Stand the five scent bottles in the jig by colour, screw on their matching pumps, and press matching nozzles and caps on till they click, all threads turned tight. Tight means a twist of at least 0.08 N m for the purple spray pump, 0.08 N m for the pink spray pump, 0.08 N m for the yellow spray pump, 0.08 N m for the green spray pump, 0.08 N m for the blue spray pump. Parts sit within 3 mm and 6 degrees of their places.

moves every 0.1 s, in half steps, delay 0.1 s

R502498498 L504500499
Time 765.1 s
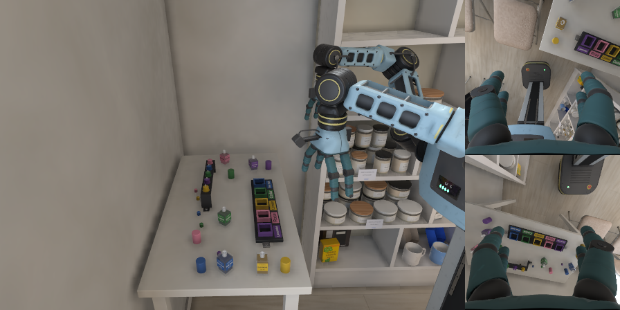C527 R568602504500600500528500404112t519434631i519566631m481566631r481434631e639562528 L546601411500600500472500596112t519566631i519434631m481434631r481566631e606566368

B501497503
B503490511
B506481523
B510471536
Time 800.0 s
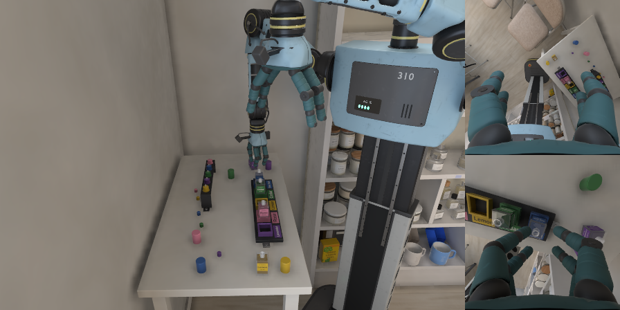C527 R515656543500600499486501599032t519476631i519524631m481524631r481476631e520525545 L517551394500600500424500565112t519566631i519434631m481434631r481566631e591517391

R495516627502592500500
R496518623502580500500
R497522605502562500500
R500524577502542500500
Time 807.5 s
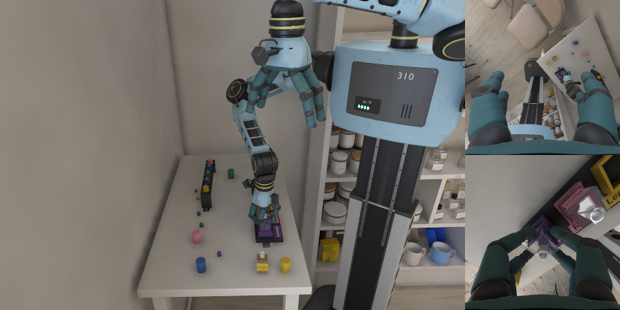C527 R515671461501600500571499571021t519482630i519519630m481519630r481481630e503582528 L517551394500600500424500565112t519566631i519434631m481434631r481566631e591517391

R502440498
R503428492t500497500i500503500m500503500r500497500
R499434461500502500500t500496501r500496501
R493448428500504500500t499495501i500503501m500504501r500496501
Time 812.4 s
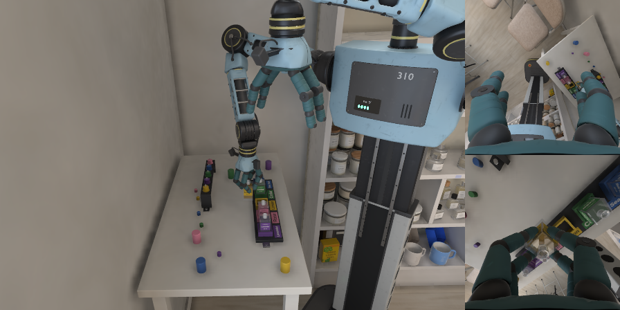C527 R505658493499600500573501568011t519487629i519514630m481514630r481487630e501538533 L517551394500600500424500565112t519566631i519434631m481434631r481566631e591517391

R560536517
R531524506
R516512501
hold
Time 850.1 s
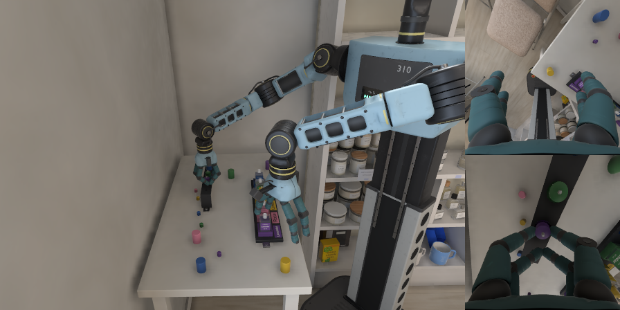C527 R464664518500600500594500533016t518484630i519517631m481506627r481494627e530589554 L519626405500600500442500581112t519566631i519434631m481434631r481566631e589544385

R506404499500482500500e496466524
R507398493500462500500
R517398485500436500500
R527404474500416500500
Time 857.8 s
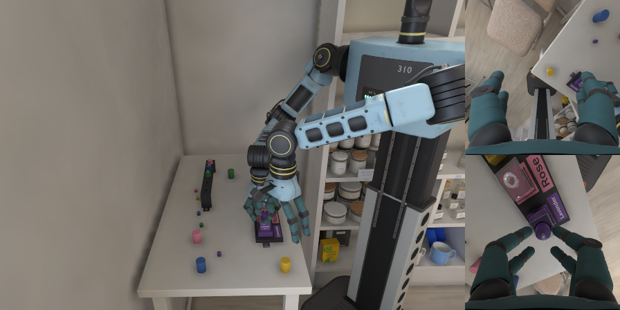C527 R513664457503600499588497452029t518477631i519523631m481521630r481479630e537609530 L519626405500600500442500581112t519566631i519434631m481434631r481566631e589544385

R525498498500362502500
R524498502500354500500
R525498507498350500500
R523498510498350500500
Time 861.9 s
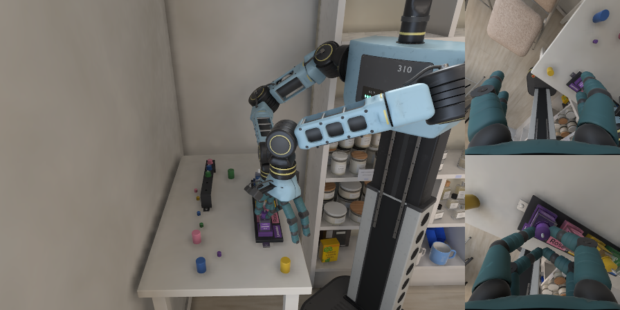C527 R519664463500600500461500592016t518484631i519516630m481506627r481494627e524593538 L519626405500600500442500581112t519566631i519434631m481434631r481566631e589544385

R500498478500650500500e527540476
R494498479500652500500
R491498482500652500500
R487500483502652500500
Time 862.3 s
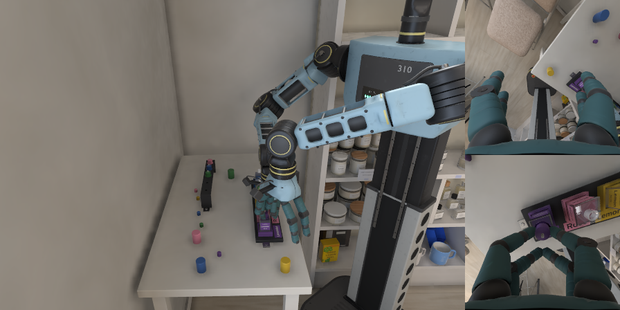C527 R519664459500600499545500589016t518484631i519516630m481506627r481494627e528599535 L519626405500600500442500581112t519566631i519434631m481434631r481566631e589544385

R484498487502650500500
R481500491502650500500
R480498496500650500500
R479498502500648502500
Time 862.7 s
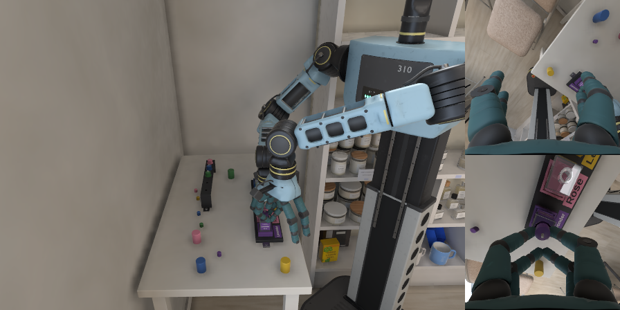C527 R516664456501600500597499524016t518484631i519516630m481506627r481494627e532605531 L519626405500600500442500581112t519566631i519434631m481434631r481566631e589544385

R484498507500628502500
R489498506500600500500t500508497i500487495m500495498r500505498e513512494
R495498505502562500500t500503499i500495498m500498499r500502499e501502496
Rt500499500i500501500m500501500r500499500
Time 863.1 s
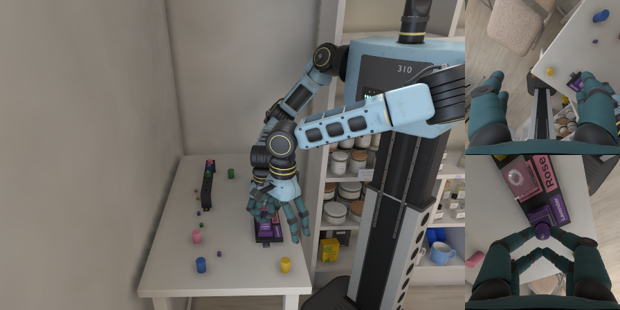C527 R513664457500600499584499446016t518484631i519517630m481506627r481494627e537608530 L519626405500600500442500581112t519566631i519434631m481434631r481566631e589544385

Rt500497500i500503500m500503500r500497500
Rt500495500i500505500m500505500r500495500
Rt500494500i500505500m500510502r500490502
Rt500497500i500503500m500511503r500489503
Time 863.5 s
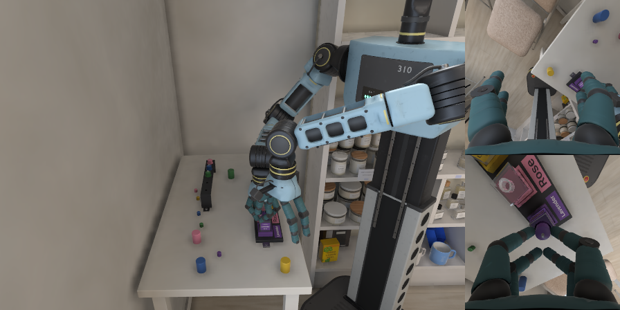C527 R513664457500600500579500439023t518481631i519520631m481509627r481491627e536608530 L519626405500600500442500581112t519566631i519434631m481434631r481566631e589544385

Rm500510503r500490503
R502500498500496500500
R507500497500474500500r500496501
R511500496500444500500m500502501
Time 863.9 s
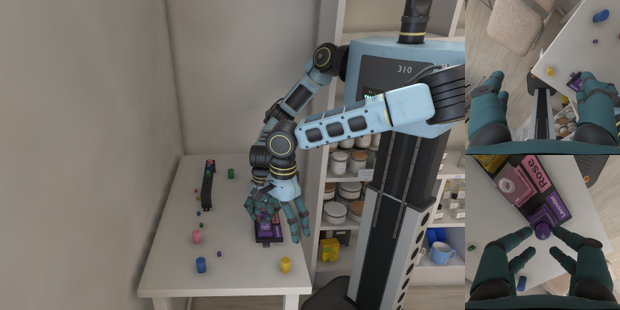C527 R513664457500600500580500440029t518478631i519523631m481520630r481480630e536608530 L519626405500600500442500581112t519566631i519434631m481434631r481566631e589544385

R517498495500404500500r500498501
R521498496500374500500
R523498498498356500500m500501500
R524498502498350500500
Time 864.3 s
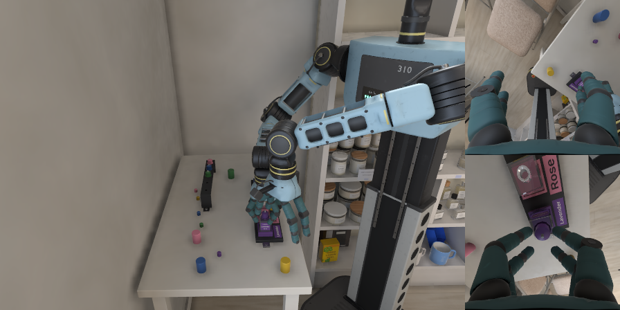C527 R515664456500600500600500491029t518478631i519523631m481522631r481477631e532604531 L519626405500600500442500581112t519566631i519434631m481434631r481566631e589544385

R525498509498348500500
R524498514500348500500
R519498518500346500500
R515498519500346500500
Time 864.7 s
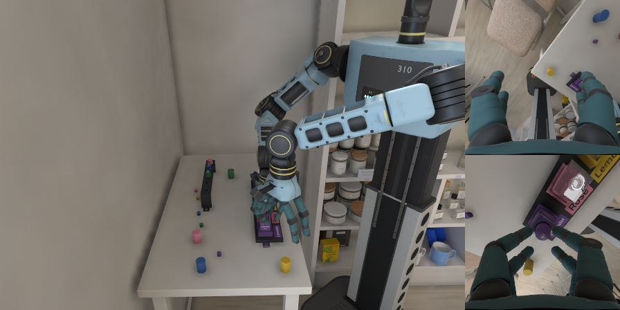C527 R519664458500600500571500570029t518478631i519523631m481523631r481477631e527599534 L519626405500600500442500581112t519566631i519434631m481434631r481566631e589544385

R510500522500346500500
R506500523500348500500
R500498524500348500500
R496498524500346500500
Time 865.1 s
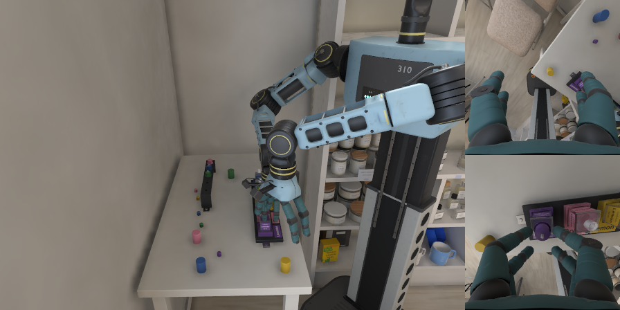C527 R520664461500600500491500600029t518478631i519523631m481523631r481477631e523593537 L519626405500600500442500581112t519566631i519434631m481434631r481566631e589544385

R492498521500346500500
R489498518500346500500
R483498513500346500500
R480498509500346500500
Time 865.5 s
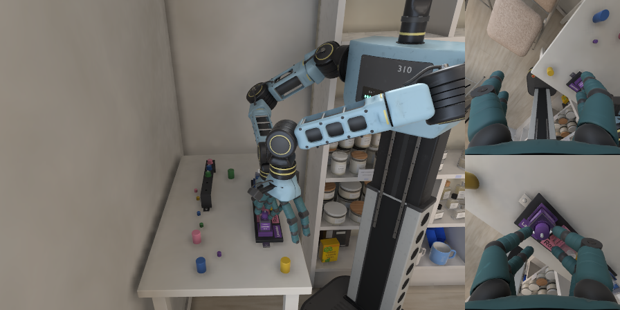C527 R518664464500600500424500565029t518478631i519523631m481523631r481477631e521589538 L519626405500600500442500581112t519566631i519434631m481434631r481566631e589544385

R479498504500346500500
R480498498500350500500
R483498495500370500500
R487498494500394500500
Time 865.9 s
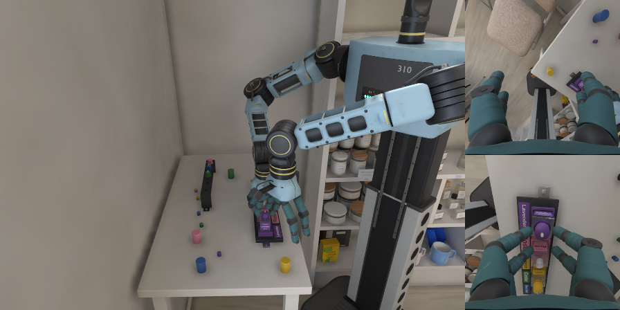C527 R514664465500600500404500474029t518478631i519523631m481523631r481477631e518584538 L519626405500600500442500581112t519566631i519434631m481434631r481566631e589544385

R493500495500434500500
R498498498500466500500
hold
hold
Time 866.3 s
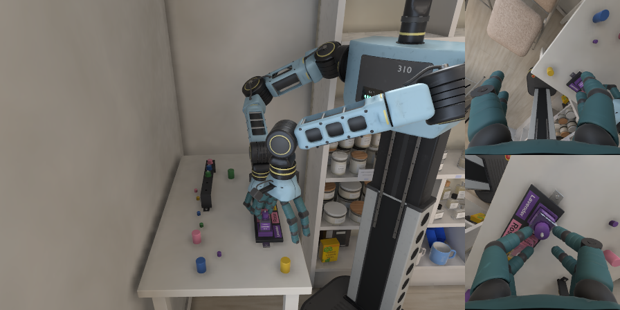C527 R513664465500600500420500440029t518478631i519523631m481523631r481477631e517583537 L519626405500600500442500581112t519566631i519434631m481434631r481566631e589544385

hold
Rt500504500i500496500m500496500r500505500
Rt500510500i500490500m500490500r500511500
Rt500508500i500491500m500491500r500509499
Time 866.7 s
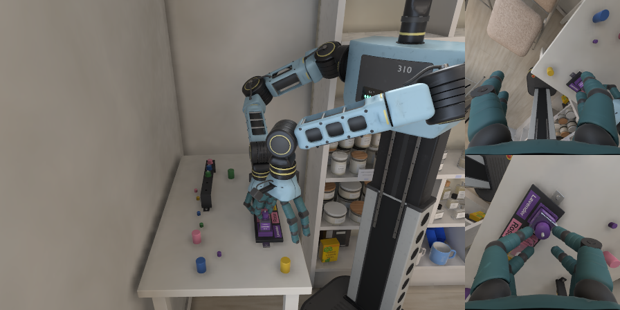C527 R513664465500600500421500439021t518482631i519519631m481519631r481481631e517583537 L519626405500600500442500581112t519566631i519434631m481434631r481566631e589544385

Rt500508497i500487495m500487495r500514494
Rt500520490i500469483m500471484r500529483
Rt501530480i500456466m500461468r500540468
Rt501531480i500455464m500466471
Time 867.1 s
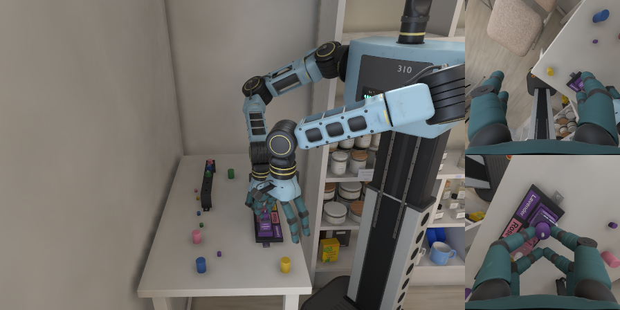C527 R513664465500600500421500439015t518485630i519516630m481506627r481495626e517583537 L519626405500600500442500581112t519566631i519434631m481434631r481566631e589544385

R504498499500504502500t500532480i500453462m500465470r500534471
R506498501500524500500
R511498504500550500500
R515498505500588500500t500531481
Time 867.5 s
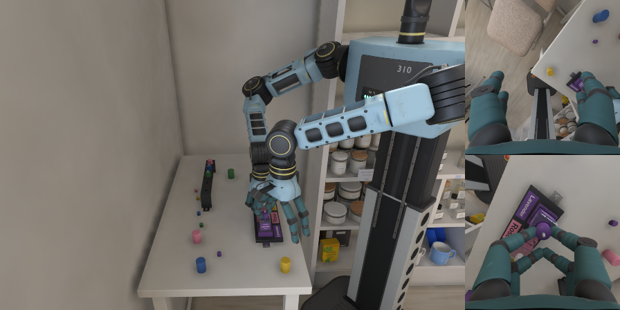C527 R513664465500600500414500448014t518486629i519516631m481505626r481496626e517583537 L519626405500600500442500581112t519566631i519434631m481434631r481566631e589544385

R521500506500620500500
R524498502500640500500
R527498499500648500500
R526498492500650500500
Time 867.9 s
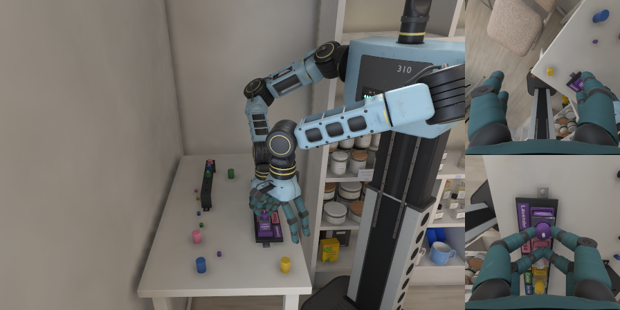C527 R516664465500600500400500508014t518486629i519516631m481505626r481496626e519585538 L519626405500600500442500581112t519566631i519434631m481434631r481566631e589544385

R524500488500650500500
R521500484500650500500
R518498481500650500500
R512498478500650500500
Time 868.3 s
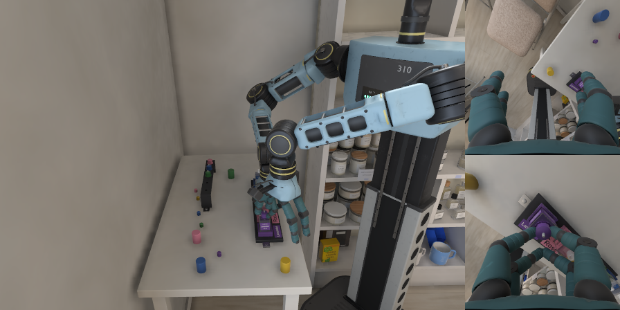C527 R519664464500600500441500581014t518486629i519516631m481505626r481496626e521590538 L519626405500600500442500581112t519566631i519434631m481434631r481566631e589544385

R508498477500650500500
R502500476500650500500
R498500477500650500500
R492500478500650502500
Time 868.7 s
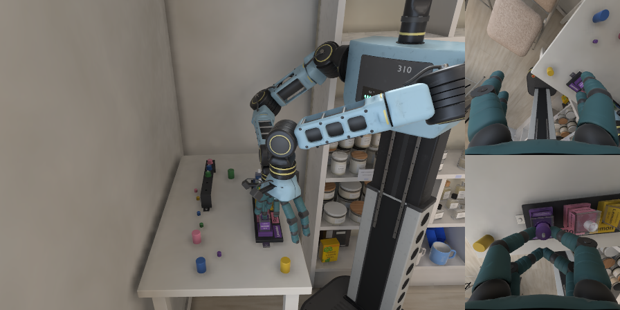C527 R520664460500600500522500597014t518486629i519516631m481505626r481496626e524595535 L519626405500600500442500581112t519566631i519434631m481434631r481566631e589544385

R489500482500650502500e528538481
R484500485500650502500
R482498489500650502500
R481498494500650502500
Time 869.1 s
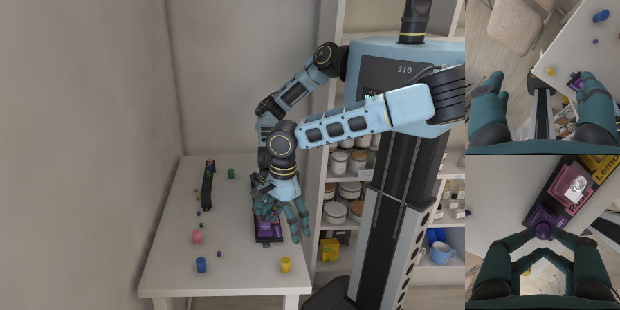C527 R517664457500600500588500547014t518486629i519516630m481505626r481496626e529601533 L519626405500600500442500581112t519566631i519434631m481434631r481566631e589544385

R480500498500646502500
R483500503500626500500t500530482i500453461
R487500504500600500500t500524488i500461474m500472480r500527480
R493498503500562502500t500509497i500485494m500489495r500510495
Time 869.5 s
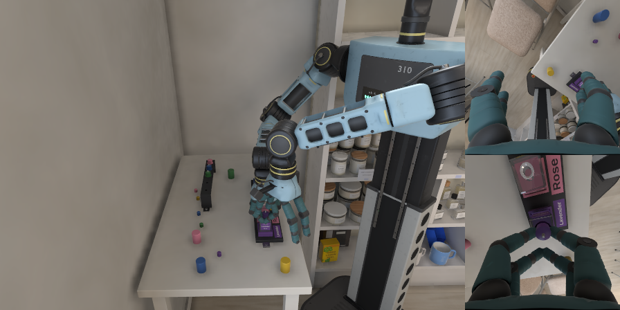C527 R514665456500600500595499470014t518486629i519516630m481505626r481496626e533606531 L519626405500600500442500581112t519566631i519434631m481434631r481566631e589544385

R498498502t501499500i500501500m500501500r500499500
Rt501497500i500503500m500503500r500497500
Rt501496500i500505500m500504500r500496500
hold
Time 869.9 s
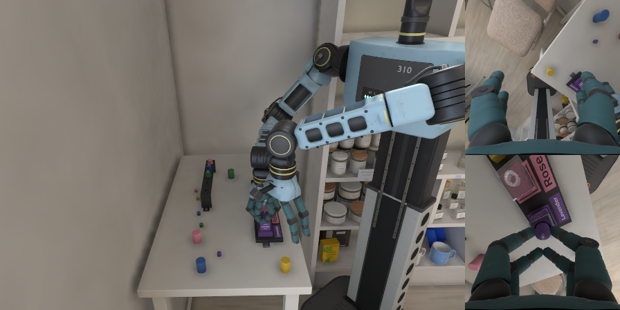C527 R513664457500600500588500452020t518483630i519519631m481508627r481493627e535607531 L519626405500600500442500581112t519566631i519434631m481434631r481566631e589544385

Ri500502500
Rm500507502r500492502
Rt500498500i500501500m500509502r500490503
Rt500498501m500510503r500489503
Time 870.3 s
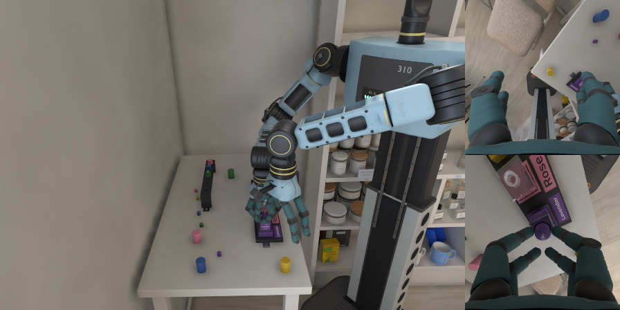C527 R513665457499600500588500452025t518480630i519522631m481515629r481486628e535607531 L519626405500600500442500581112t519566631i519434631m481434631r481566631e589544385

Rt500498501r500492503
Rm500505502
Rr500497501
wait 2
R502480500
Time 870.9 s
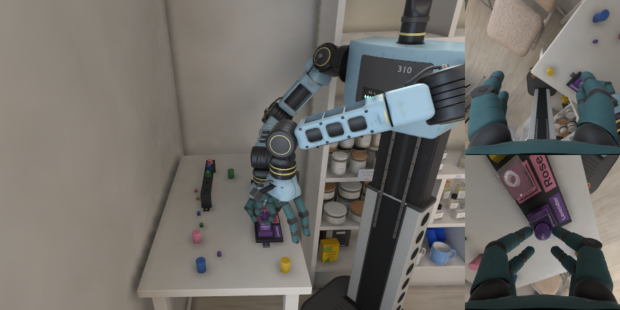C527 R513664457499600500588500452028t518478631i519522631m481522631r481478631e535607531 L519626405500600500442500581112t519566631i519434631m481434631r481566631e589544385

R500462502t500499500
R491448519500494500500
R478448541500486498500t500498500i500502500m500502500r500498500
R460460574500472500500
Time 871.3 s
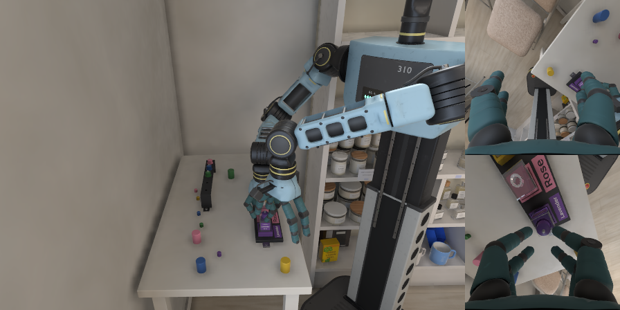C527 R512659458499600499588500453029t518477631i519522631m481522631r481478631e533605533 L519626405500600500442500581112t519566631i519434631m481434631r481566631e589544385

R445476600500458500500m500502500r500498500
R434488616502446500500
R431494622502440500500
R429496621502434500500
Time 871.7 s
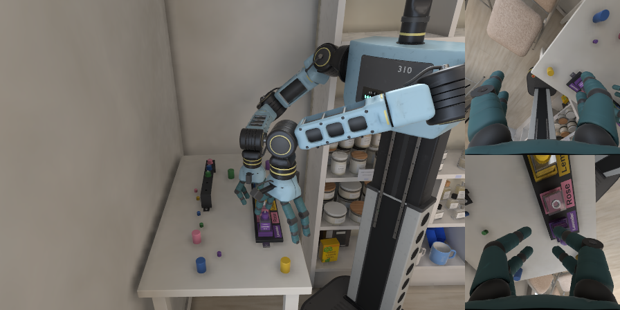C527 R504655472500600499596500471032t518476631i519524631m481524631r481476631e531598544 L519626405500600500442500581112t519566631i519434631m481434631r481566631e589544385

R432498620500430500500
R430500619500428500500
R429500621500426500500
R431502622502426500500
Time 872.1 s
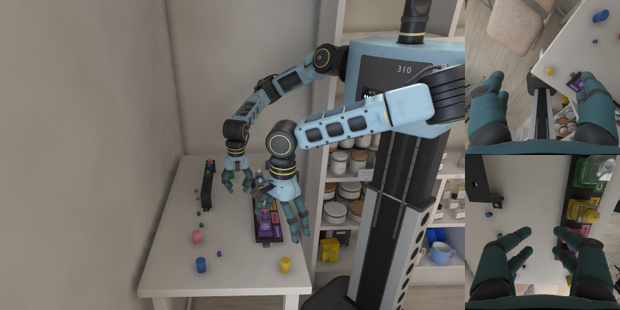C527 R492655491500600499600500510032t518476631i519524631m481524631r481476631e530586558 L519626405500600500442500581112t519566631i519434631m481434631r481566631e589544385

R431502622502428502500
R431504622502430502500
R431504622500436502500
R435506614500444502500
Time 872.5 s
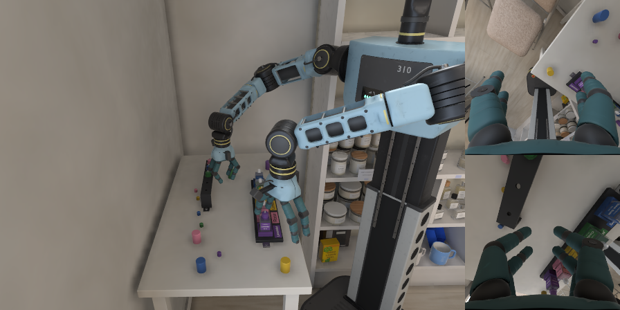C527 R480656512500600500587500549032t518476631i519524631m481524631r481476631e530575565 L519626405500600500442500581112t519566631i519434631m481434631r481566631e589544385

R443508603500452502500
R455512579502464502500
R469512557502476500500
R484510532
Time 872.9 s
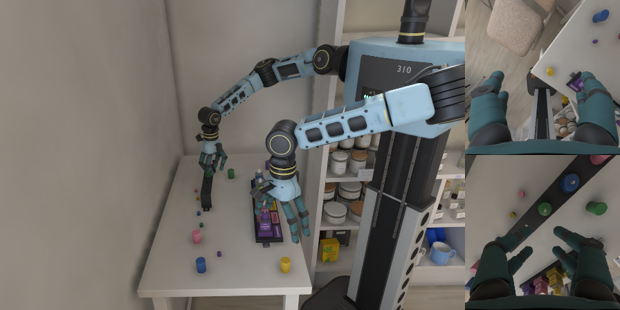C527 R469658531500600499568501573032t518476631i519524631m481524631r481476631e530573566 L519626405500600500442500581112t519566631i519434631m481434631r481566631e589544385

hold
hold
hold
hold
R504514501500500502500
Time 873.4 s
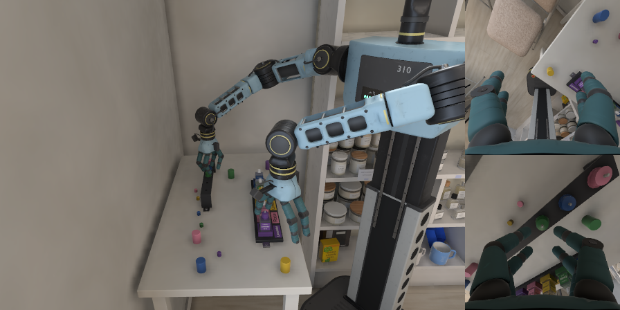C527 R467659533500600500566500576032t518476631i519524631m481524631r481476631e530573566 L519626405500600500441500581112t519566631i519434631m481434631r481566631e589544385

R502530500t500505500i500496500m500495500r500505500
R502542500
R502540498t500505500i500490500m500495500r500505500
R504528499t500505500i500496500m500495500r500505500
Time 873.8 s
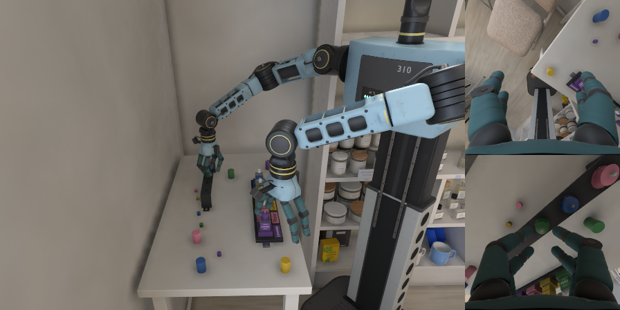C527 R467663533500600499565501576026t518479631i519522631m481521631r481479631e530576564 L519626405500600500442500581112t519566631i519434631m481434631r481566631e589544385

Rt500505500i500496500m500495500r500505500
Rt501500500i500501500m500495500r500505500
Rt500502499i500494498m500495498r500504498
Rt500506497i500487496m500490496r500509496
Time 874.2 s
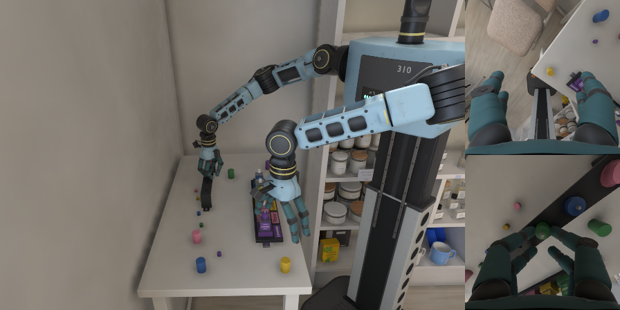C527 R467666533500600500566501576020t519483631i519518631m481515631r481485631e530578563 L519626405500600500442500581112t519566631i519434631m481434631r481566631e589544385

R502496500t500511496i500482493m500487494r500513494
R502480500i500484494
R502458500t500511496i500484494m500493497
R504434501r500505498
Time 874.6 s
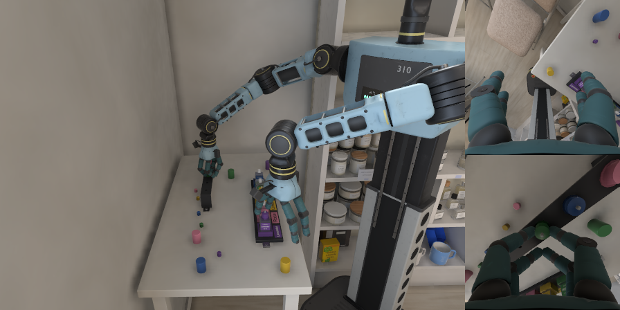C527 R467666533500600500566501576016t518484630i519516631m481506627r481493627e530578563 L519626405500600500442500581112t519566631i519434631m481434631r481566631e589544385

R506418499502496500500
R508408499502482500500
R511404496500462500500
R523408494500438500500
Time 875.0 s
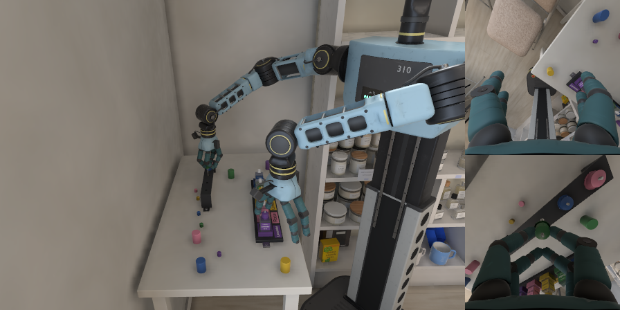C527 R467654533499600500563500577016t518484630i519516631m481506627r481493627e530570567 L519626405500600500441500581112t519566631i519434631m481434631r481566631e589544385

R540416491500420500500
R555434488500408498500
R566452483500404498500
R570470482500402498500
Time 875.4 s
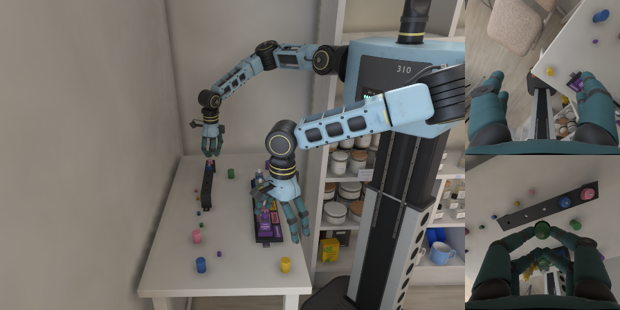C527 R473640532498600500522500598016t518484630i519516631m481506627r481493627e532550571 L519626405500600500442500581112t519566631i519434631m481434631r481566631e589544385

R572482483500402498500
R572492483500400498500
R570498482500402498500
R570502482500402498500
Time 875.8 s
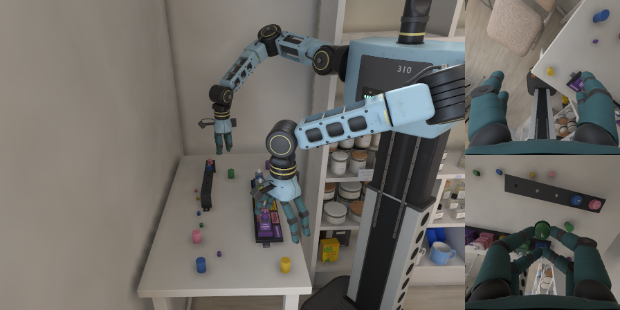C527 R483637529499600501473499596016t518484630i519516631m481506627r481493627e534542571 L519626405500600500442500581112t519566631i519434631m481434631r481566631e589544385

R570506482500402498500
R570508482500402498500
R570512482500402498500
R572514483500402498500
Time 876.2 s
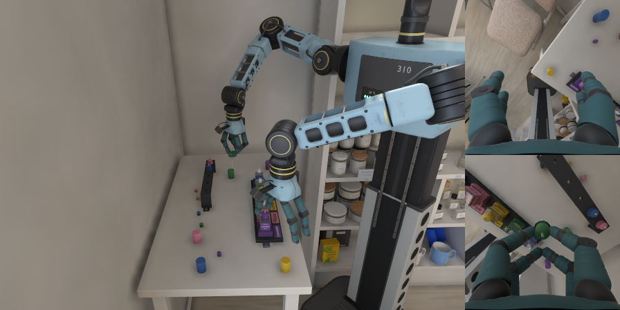C527 R495638526499600501421499561016t518484630i519516631m481506627r481493627e536535571 L519626405500600500442500581112t519566631i519434631m481434631r481566631e589544385

R577518481500404498500
R581522480498406498500
R581526480500410500500
R570528482498426500500t500510497i501483493
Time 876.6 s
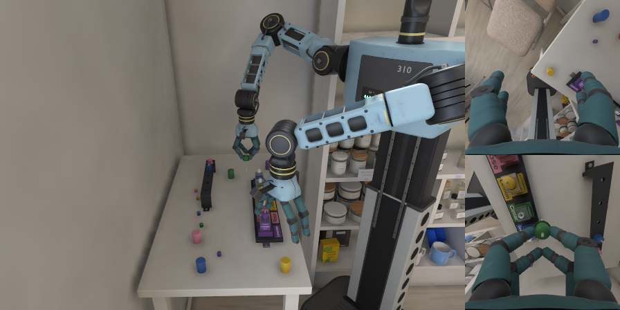C527 R508641523499600500401499510016t518484630i519516631m481506627r481493627e536533570 L519626405500600500442500581112t519566631i519434631m481434631r481566631e589544385

R553526485500446500500
R532518492500470500500
hold
hold
